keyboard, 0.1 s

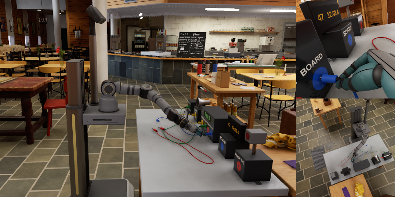R 336 546 1413, 86 50 6, 7 0 -100, 0, tips 12 36 105, 13 49 106, 5 37 60. Base. Camera 588, 0 23 97, 100 -2 0

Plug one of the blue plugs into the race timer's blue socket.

> d1 r1
